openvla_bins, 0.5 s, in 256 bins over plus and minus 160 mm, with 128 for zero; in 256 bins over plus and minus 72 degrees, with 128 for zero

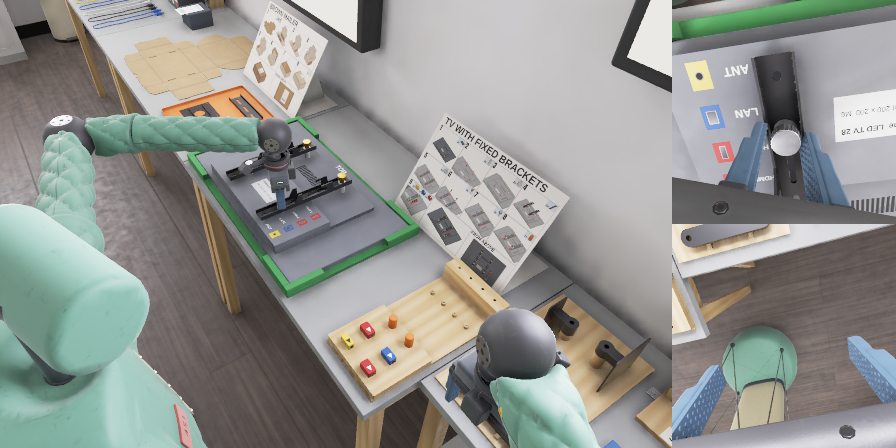R 209 293 747, 0 72 69, 54 58 -61, 110. L -151 -65 1402, 0 72 69, -19 -68 71, 31. Camera 1019, 0 -72 -69

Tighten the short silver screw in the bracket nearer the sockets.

128 128 128 128 128 128 255 128 128 128 128 80 82 73
